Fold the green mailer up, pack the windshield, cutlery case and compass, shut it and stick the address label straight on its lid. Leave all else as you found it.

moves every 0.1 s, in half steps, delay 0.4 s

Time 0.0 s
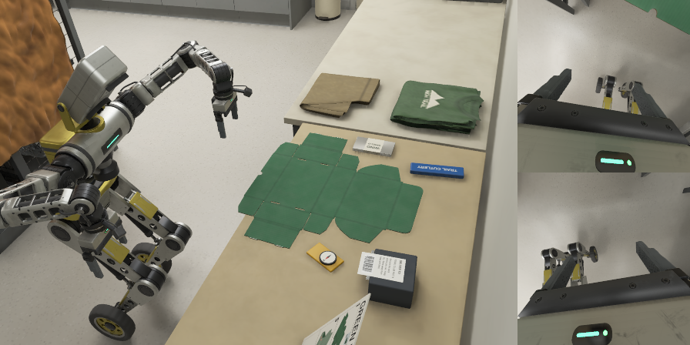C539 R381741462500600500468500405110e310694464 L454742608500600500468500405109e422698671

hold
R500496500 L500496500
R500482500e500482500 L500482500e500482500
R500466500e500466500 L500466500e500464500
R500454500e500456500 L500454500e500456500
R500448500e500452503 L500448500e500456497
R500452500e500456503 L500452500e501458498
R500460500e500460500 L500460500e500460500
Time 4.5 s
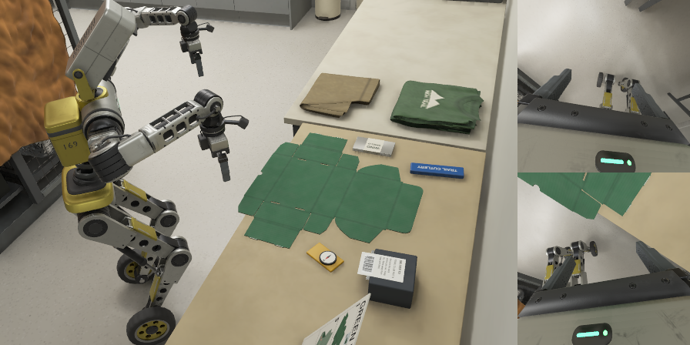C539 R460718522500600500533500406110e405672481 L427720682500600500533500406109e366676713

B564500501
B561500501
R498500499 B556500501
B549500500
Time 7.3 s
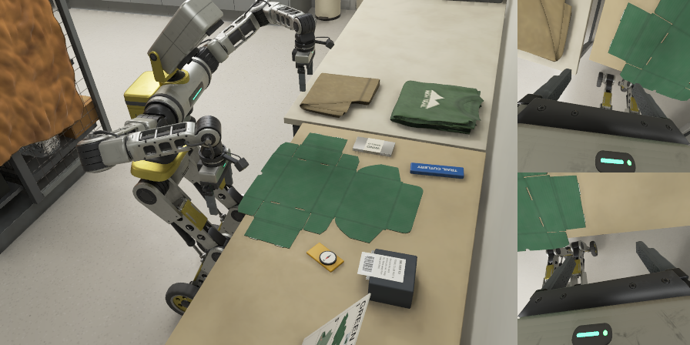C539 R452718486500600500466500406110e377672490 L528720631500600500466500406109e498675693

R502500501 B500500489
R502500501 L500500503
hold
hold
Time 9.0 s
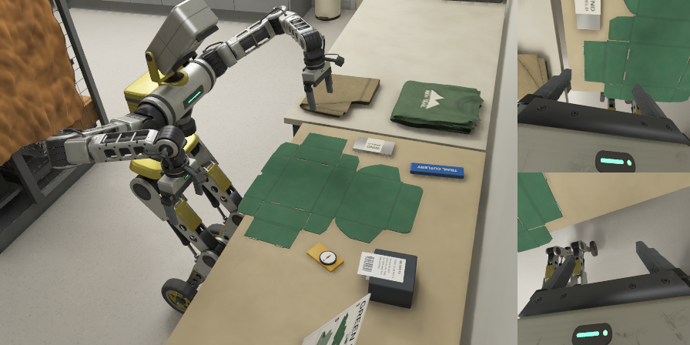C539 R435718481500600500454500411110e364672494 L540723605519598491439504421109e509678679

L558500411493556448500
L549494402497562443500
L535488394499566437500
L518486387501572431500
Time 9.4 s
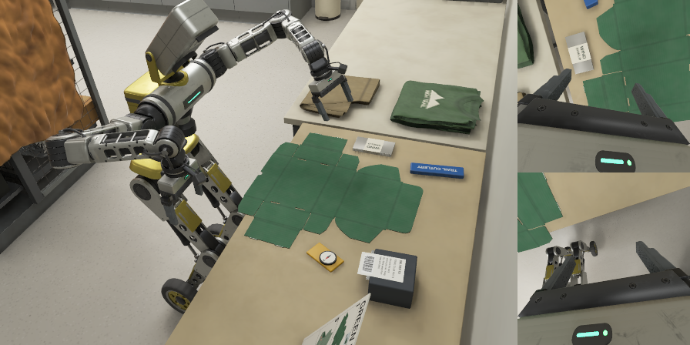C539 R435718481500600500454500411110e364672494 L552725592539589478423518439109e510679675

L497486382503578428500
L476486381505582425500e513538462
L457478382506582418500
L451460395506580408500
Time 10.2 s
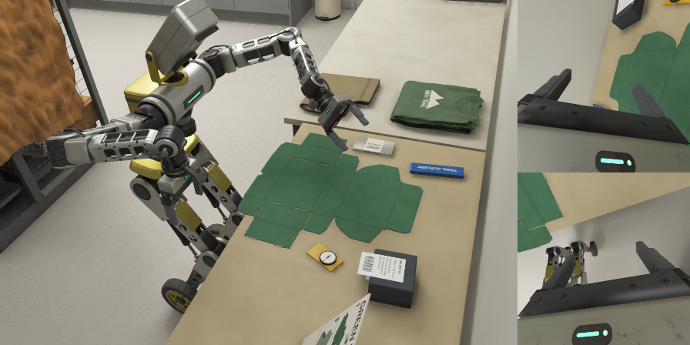C539 R435718481500600500454500411110e364672494 L554718543547533418473593523109e516690658

L424484465511566379500
L424510475514566382500e499506474
L431532487516566386500e497502473
L438550500517566389500
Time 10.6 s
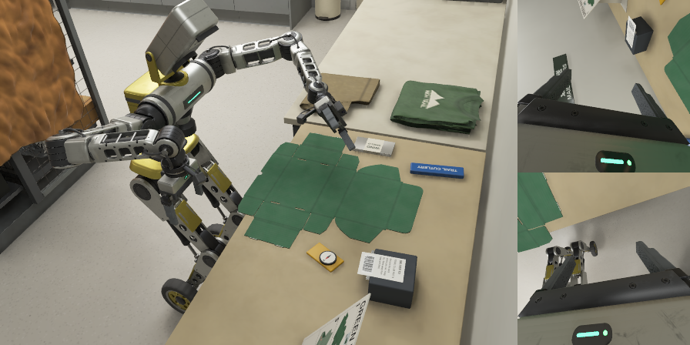C539 R435718481500600500454500411110e364672494 L542706529516511402565573519109e516692652

L455570514521564394500
L472578524523564400500e496500472
L488582536527564408500e496502472
L506584546530562415500e496504475
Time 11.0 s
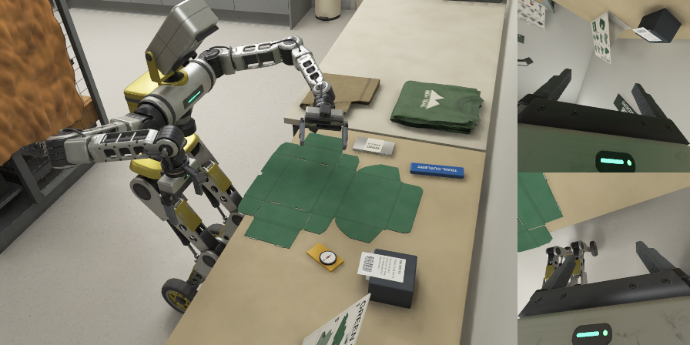C539 R435718481500600500454500411110e364672494 L527712526481525405598496480109e516693647

L518580553533560425500e494500474
L528572560534556433500e496498475
L536562563535554442500e495498476
L542550565535548452500e495502479
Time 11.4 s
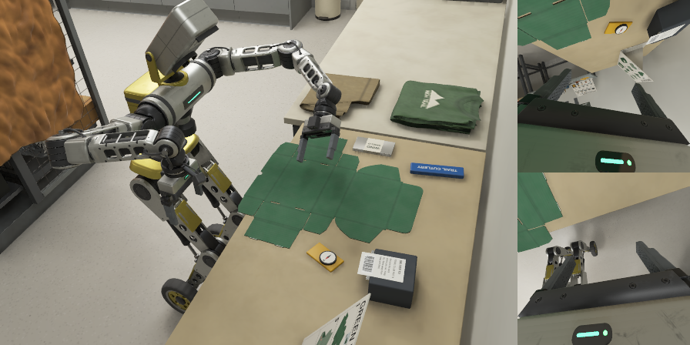C539 R435718481500600500454500411110e364672494 L524729533470561426555447435109e515694641

L543540563537542460500e494504481
L541530562536538464500e496502482
L538520557534534470500e496502482
L534512552531528478500e495502486
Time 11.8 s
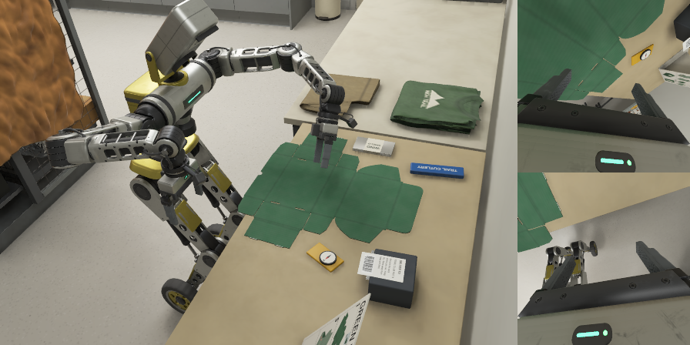C539 R435718481500600500454500411110e364672494 L531743546479588456500455411109e514694636

L530508547527524483500e495500489
L526506539522518486500e497498490
L520502530517514490500e499502492
L512500521515510493500
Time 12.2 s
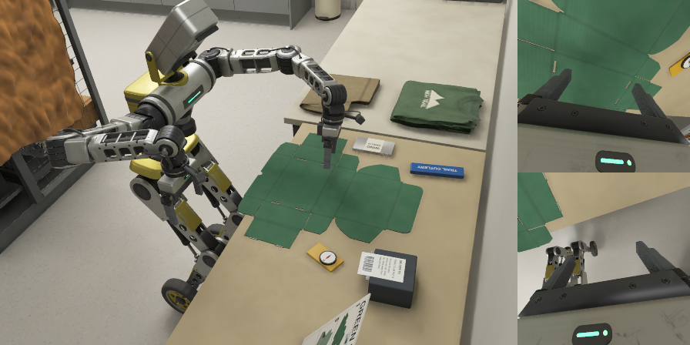C539 R435718481500600500454500411110e364672494 L540748559493598484469482407109e513695633

L506500512
L504500505504502498500
hold
hold
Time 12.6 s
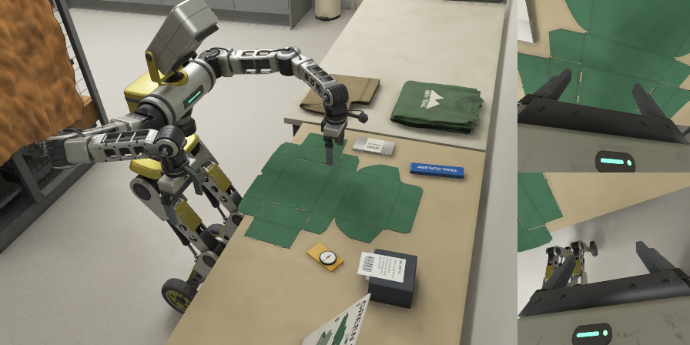C539 R435718481500600500454500411110e364672494 L544748566499600498457498410109e513695631

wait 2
R502502497500498497500
R504506491499496494500
R506512485498492493500
R508516479497490490500
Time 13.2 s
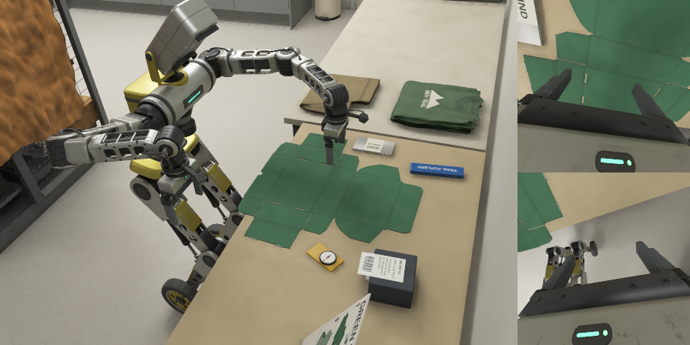C539 R435718481500600500454500411110e364672494 L545748567500600500456500410109e512694631

R512520474497488488500e489526495
R515524469495484484500e488532493
R518528466491480481500e486540492
R523534462490478480500e487548491
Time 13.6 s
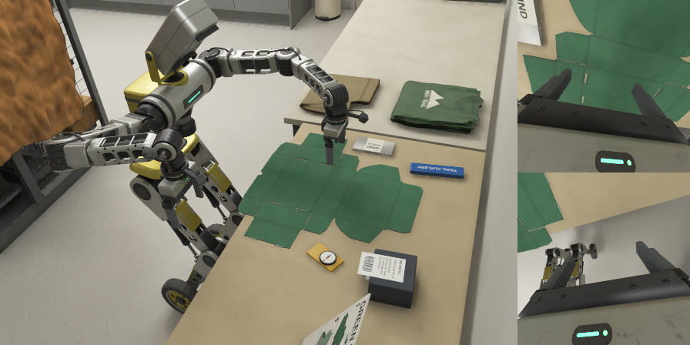C539 R436720479504600499458501409110e364674494 L545748567500600500456500410109e512694631

R528538461488476479500e494556488
R535540462485472477500e497564488
R543542462482468477500e501566488
R553544464478464476500e505572489
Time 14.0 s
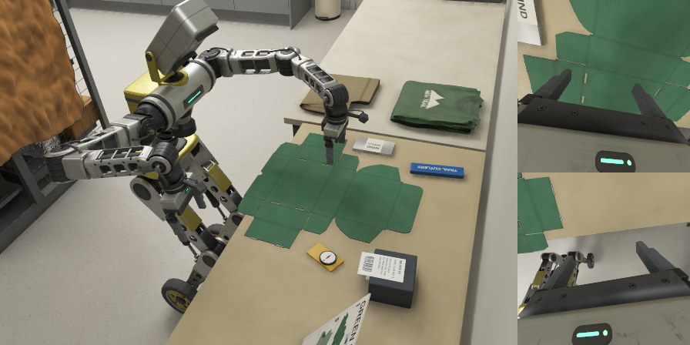C539 R440726471519598495472501404110e361684491 L544748567500600500456500410109e512695631

R561548470473460476500e510578490
R572546476470456473500e518580493
R587542486464454474500e529582494
R598536497459452475500e540584497
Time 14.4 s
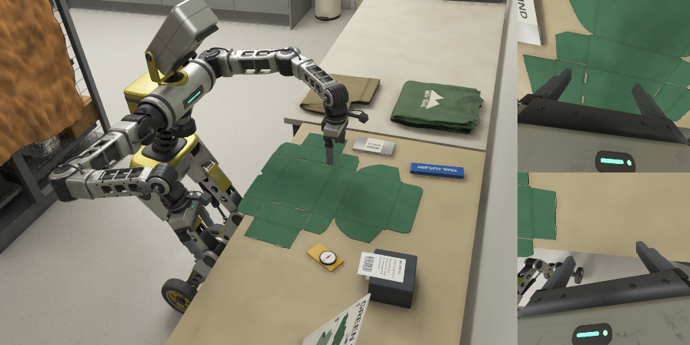C539 R447734464535593491492493401110e360694489 L544748567500600500456500410109e512694631

R611528511453448473500e547578500
R623520528447446471500e556576504
R633506548441444469500e569574508
R643488569434442469500e581568512
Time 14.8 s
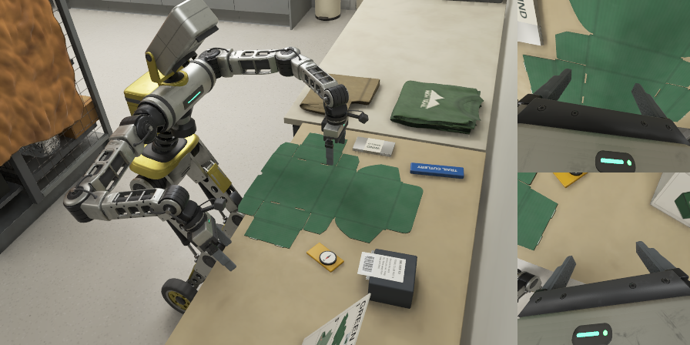C539 R467745460559580484525464410110e367716488 L545748567500600500456500410109e512695631

R649470591428442467500
R654446612419444461500
R649416618407448452500
R627392597398458446500e591512517
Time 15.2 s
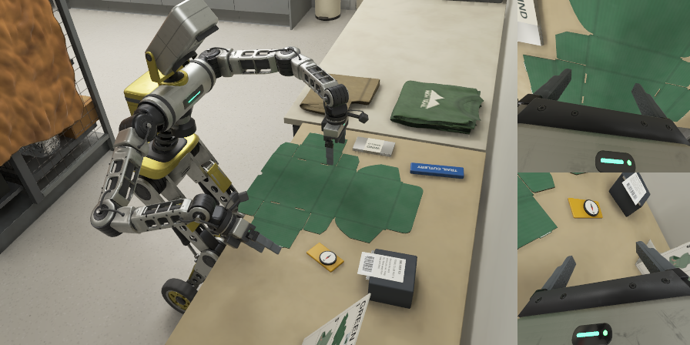C539 R496747470581557484543425450110e382732489 L545748567500600500456500410109e512694631

R595384569397472445500e571490507
R568388559397478445500e559478501
R550398571394476448500
R537418589392474451500
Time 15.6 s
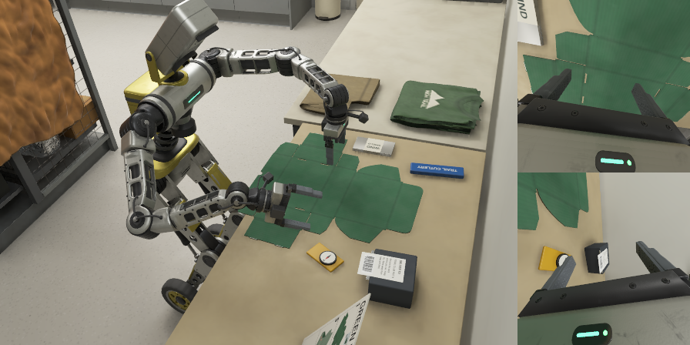C539 R527730493598518493519405524110e403739493 L545748567500600500456500410109e512694631

R525440608390470454500
R513470621392466458500e546464504
R504500624391462463500e542464506
R493532619392460468500
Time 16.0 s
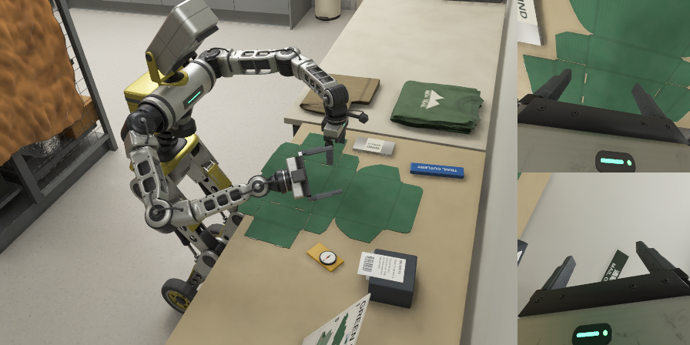C539 R539708509597480514478452585110e415734494 L545748567500600500456500410109e512695631

R485556603394458472500
R478578581398456477500
R474594553402454485500
R470602525404454492500e530458510
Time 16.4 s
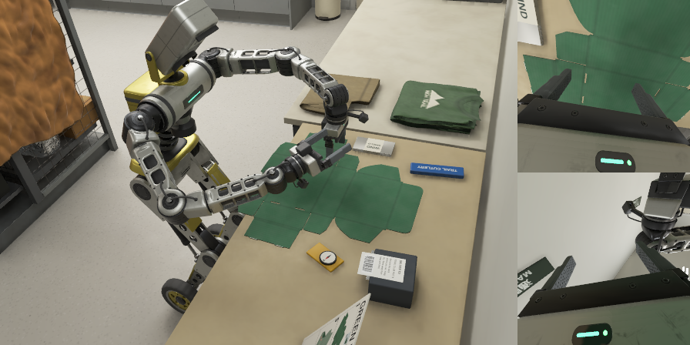C539 R540708535580483557451536579110e425725495 L545748567500600500456500410109e512694631

R466602495408456497500e527460510
R464596469414460502500e526460509
R463584449420462508500e520456510
R462570433426466513500e522456511
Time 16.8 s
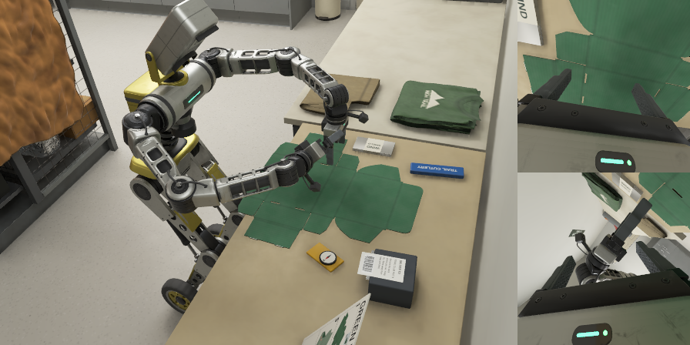C539 R535727547556527578443581514110e432716496 L545748567500600500456500410109e512694631

R464554420432470515500e519460511
R465538415438472517500e516466512
R465524415443476518500e516468512
R469512420450482518500e510474510
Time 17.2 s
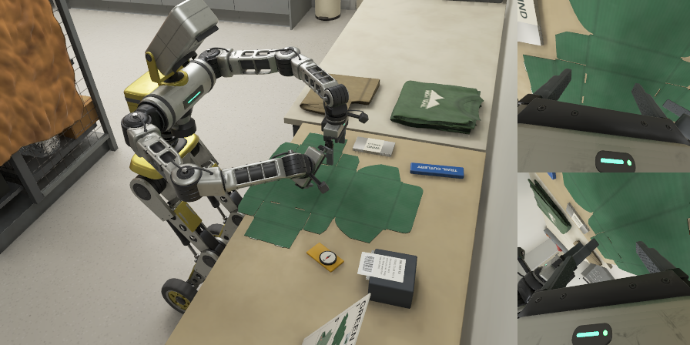C539 R527745537533573560445567450110e437707498 L545748567500600500456500410109e512695631

R473500426457486515500
R475494432464488516500
R480492443469490515500
R483490455476494512500
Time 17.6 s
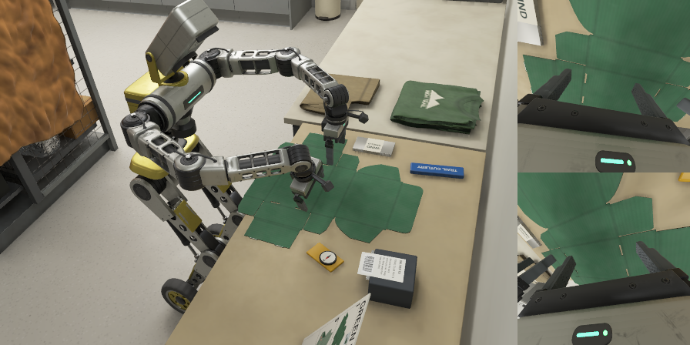C539 R520751519514595528451531419110e440700500 L545748567500600500456500410109e512694631

R486490468482496507500
R491492479489498505500
R495496489493498502500
hold
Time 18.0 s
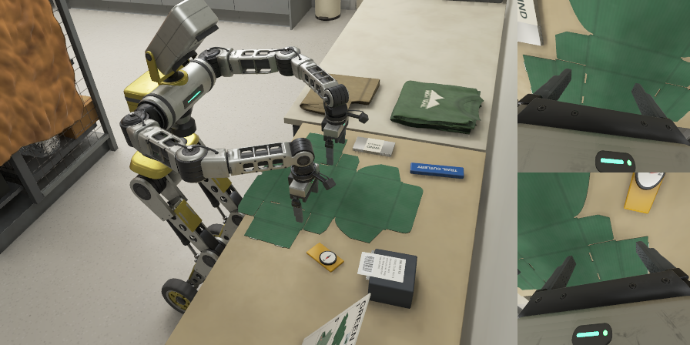C539 R515750507503600507455508411110e441696502 L545748567500600500456500410109e512694631

R500500500500500500500
hold
hold
R505518494500500500460 L505522496500500500460
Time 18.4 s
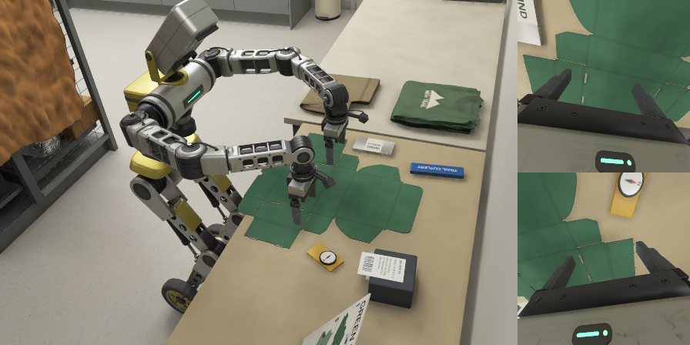C539 R514748503500600500457500410110e441694502 L545748567500600500456500410109e512694631

R508538489500500500460 L512550494500500500460
R509558484502500501460 L513576492499500502460
R508566486500500500460 L512584494499500502460
R504560491500502500460 L507576498500500500460
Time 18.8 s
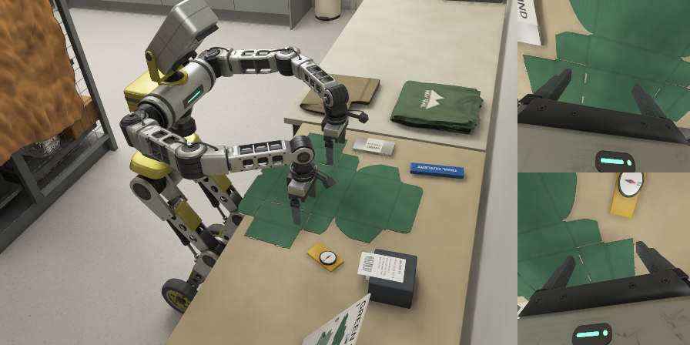C539 R514750502500600500456500410095e442695502 L545750566500600500456500410092e512695631

R502544497500500500466 L501560498500500497469
R500524500 L498540499
L500526500
L501520498
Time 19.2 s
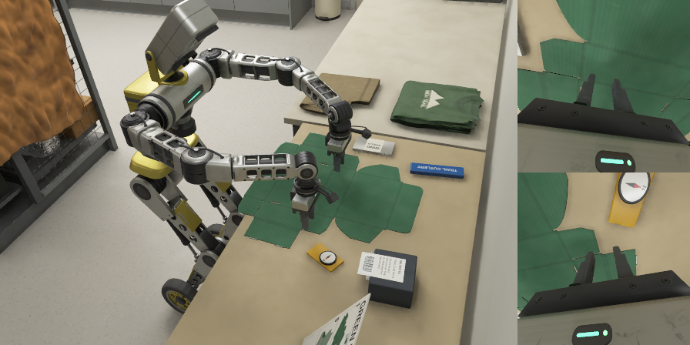C539 R515761500500600500456500410025e443700504 L547765565499600500456500410021e512702628

L500520500
L500522500
hold
hold
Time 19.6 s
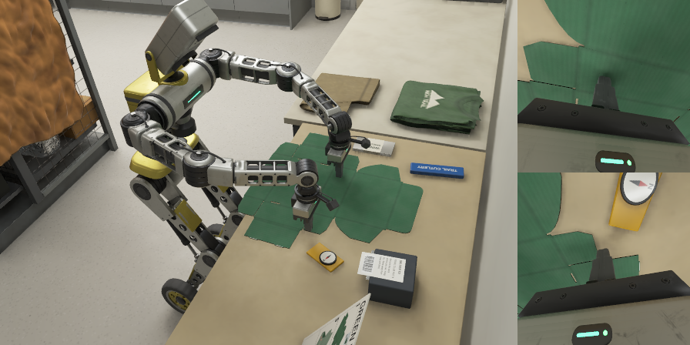C539 R515766500500600500456500410000e444703504 L547773565500600500456500410000e511707627

hold
hold
R504502498
hold
R506504499
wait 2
R501524498
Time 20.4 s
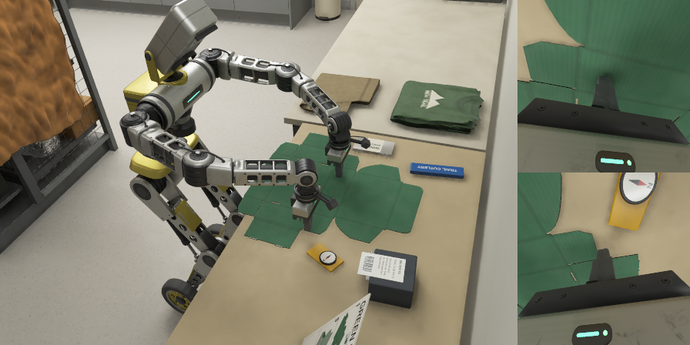C539 R515765500500600500456500410000e444703504 L547773565501600500456500410000e511707627

R504544498
R504546498499500502500
R503532500
R505518504
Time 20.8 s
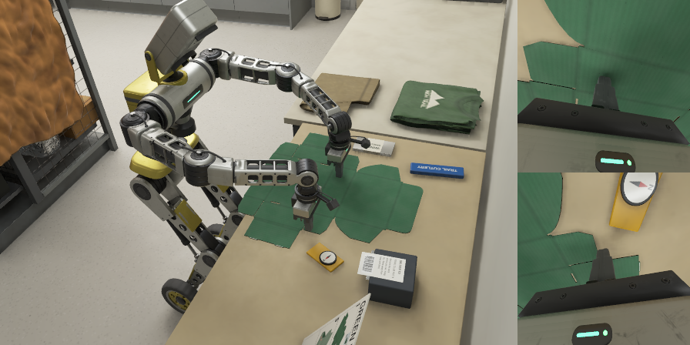C539 R516766500500600500456500410000e444704505 L547773565501600500456500410000e511707627

R506506509
R509506514
R511504515
R509492514
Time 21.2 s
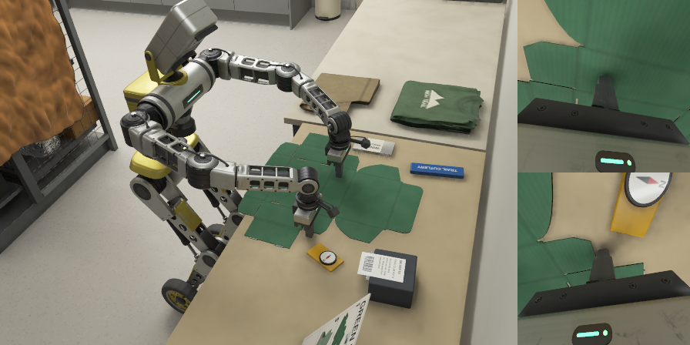C539 R516773500499600500456499410000e445707506 L547773565501600500456500410000e511707627

R507480510
R509468514
R511462518
R516460526
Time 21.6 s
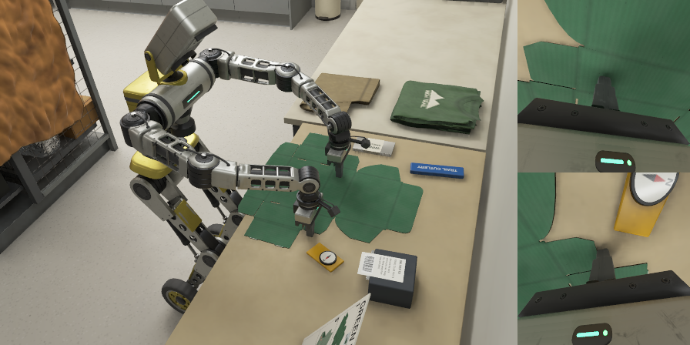C539 R517773501499600499456499410000e446707507 L547773565501600500456500410000e511707626

R518460533
R524462542
R526470549
R530482557
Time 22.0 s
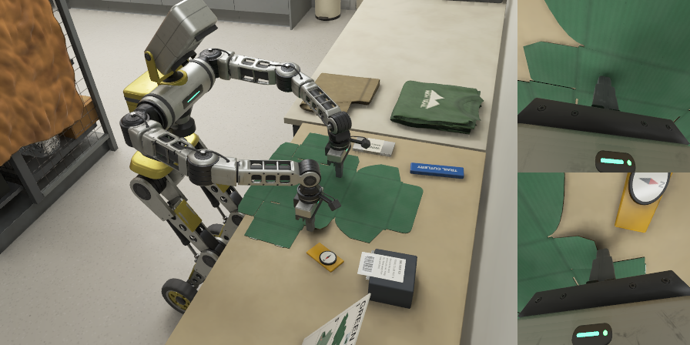C539 R517767502499600499456498410000e446704507 L547773565501600500456500410000e511707626

R532494561
R530500557
R528512553
R524532545
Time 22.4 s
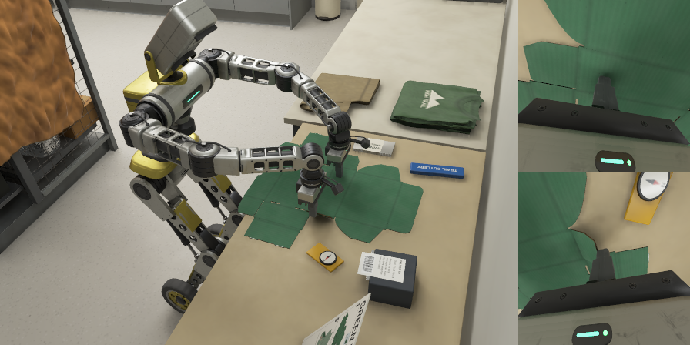C539 R520758508499600499456498410000e449700510 L547773565501600500456500410000e511707626

R522544538
R518548530
R514544525
R511538515
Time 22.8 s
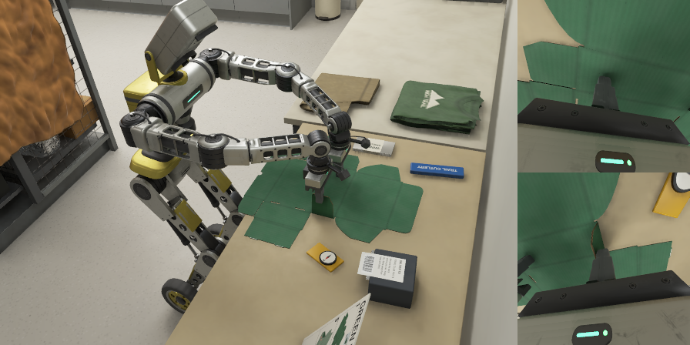C539 R526758521499600500456499410000e455700519 L547773565501600500456500410000e511707627

R509534509
R504528501
R503524500 L502518501
R501520498 L504494508
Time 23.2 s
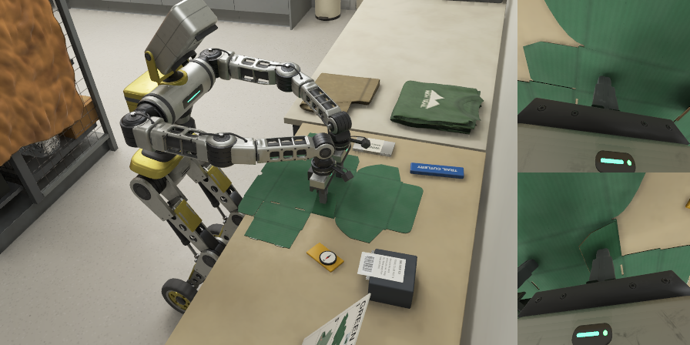C539 R530767528499600500456499410000e459705526 L547773565501600500456500410000e511707627

L511470523
L530464557
L545478587
L553494603
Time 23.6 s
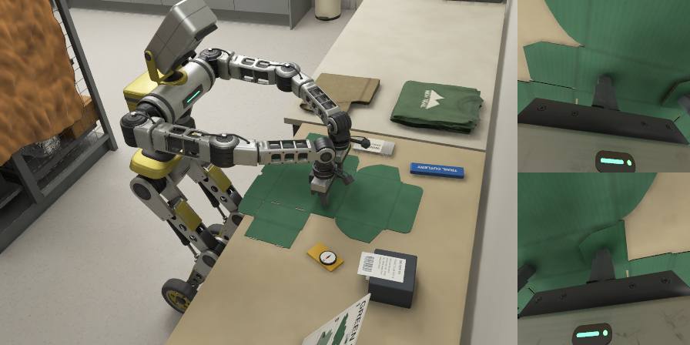C539 R531771530500600500456500410000e459708528 L547773565501600499456500410000e511707627

L552502602500500503500
L543518583
L530534557
L516538529
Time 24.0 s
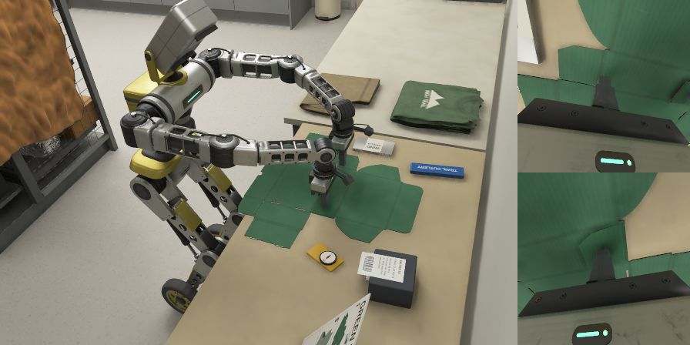C539 R531771530500600500456500410000e459708528 L553767577501600500456500410000e515704638

L507530508
L500518493
L497508488
L495506484500500500500
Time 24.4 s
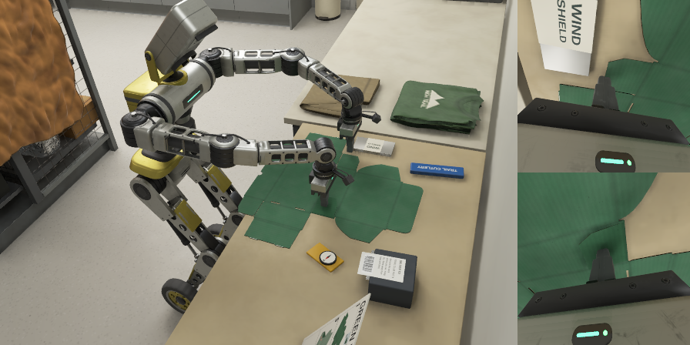C539 R531771530500600500456500410000e459708528 L562771596500600499456499410000e517706651

L493504482
L495492484
L493480482
L493468480
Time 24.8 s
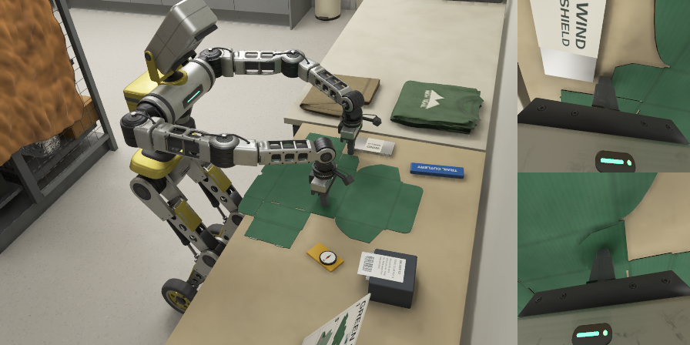C539 R531771530500600500456500410000e460708528 L562773596500600500457500410000e516707650

L490462476
L488458469
L483460463
L479464455
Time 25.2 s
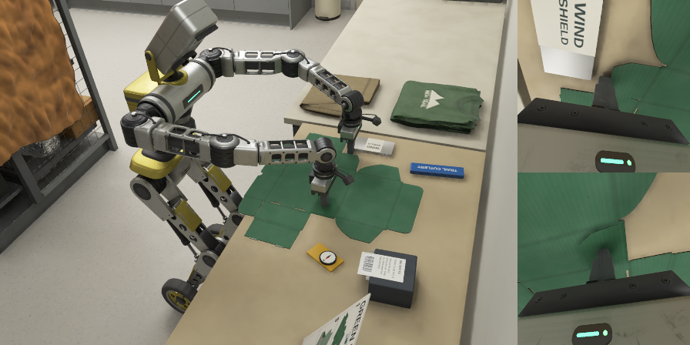C539 R531771529500600500456499410000e460708528 L561770595501600501457501410000e517705649

L474470447
L472482440
L470496436
L475506440
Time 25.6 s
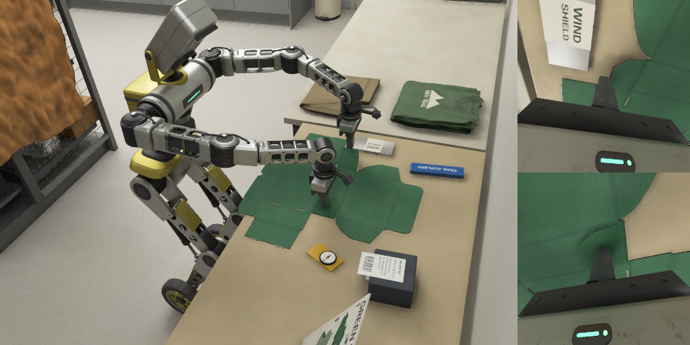C539 R531771529500600499456499410000e459708528 L560761591501600501457501410000e516700647

R500518500 L477512444
L479530450
L481544459
L485548467
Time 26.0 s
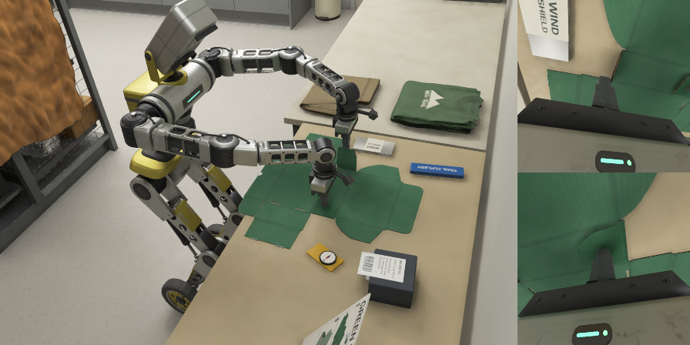C539 R531771529500600500456500410000e459708528 L554757580500600500457500410000e515699641

L490544473
L496538482
L497534490
L501528496
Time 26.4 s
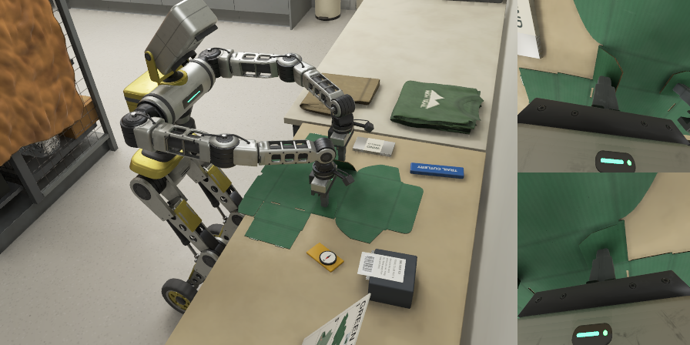C539 R531771529500600500456500410000e459708528 L549763569500600500457500410000e512703630

L501524498
hold
L503518500
hold
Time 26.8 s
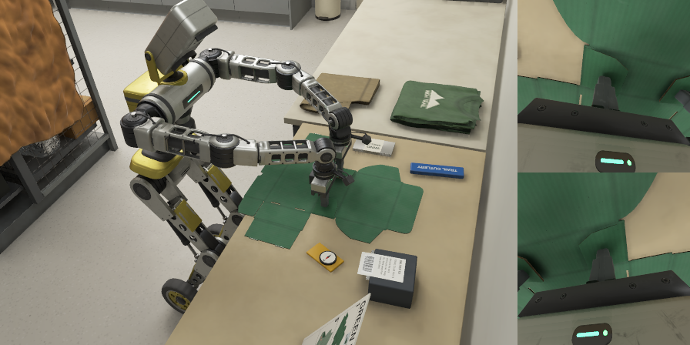C539 R531771529500600500456500410000e459708528 L548770566500600500457500410000e511706627

hold
R498490499 L503490502
R498460496 L504462505
R495420494 L503424510
R485400497 L493404512
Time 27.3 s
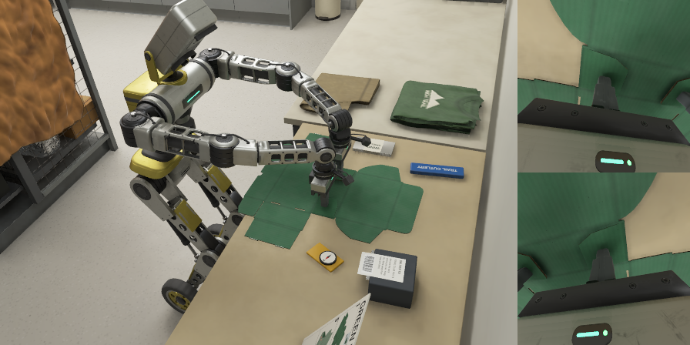C539 R531771529500600500456500410000e460708528 L547771566500600499457499410000e511707627

R462418495 L473416520
R436444496 L452440525
R415466495 L430464531
R400484491 L414484536e511478567
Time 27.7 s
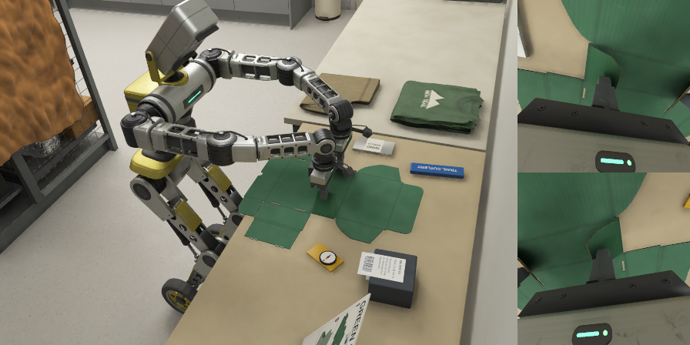C539 R529757529500600500456500410000e457700523 L547757567500600500457500410000e513700631

R391498490 L405496539
R391502490 L402500540
R390502492 L403502541
R390502492 L403504541
